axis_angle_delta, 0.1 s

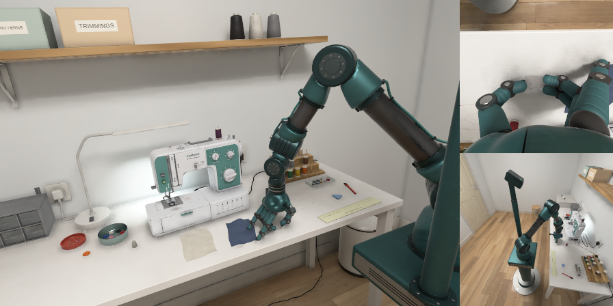R 398 313 3, 1 2 -100, -1 100 2, 26, tips 0 -26 129, 35 96 135, 12 18 131, -12 18 131, -35 97 134. Camera -351 762 598, 89 -34 -32, -38 -92 -7

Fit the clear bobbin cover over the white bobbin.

position: -0.1 -0.1 -0.1; rotation: -0.99 0.13 -0.08 0.7; gripper: 1.1; thumb: 0.0 0.4 -0.2; index: 0.0 -0.5 0.3; middle: 0.0 -0.4 -0.2; ring: 0.0 -0.4 -0.2; little: 0.0 -0.6 0.5
